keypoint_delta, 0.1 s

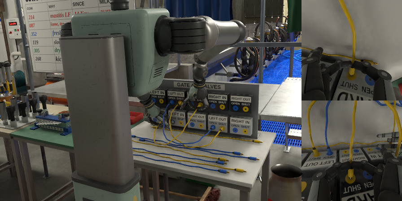R 217 508 1603, -6 95 31, -90 -18 40, 0, tips 0 -11 129, 23 78 145, 0 6 132, -23 78 145. L 14 631 1724, 36 90 24, -83 19 52, 0, tips 0 11 129, 23 -78 145, 0 -7 131, -23 -77 145. Base. Camera 668, -2 27 96, 100 6 0

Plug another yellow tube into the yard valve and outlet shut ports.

R505492505500500500500500500t500523480i500500500m500465464r500499500 L499494500509495506502497511t500476480i500500500m500534465r500500500 B500500500
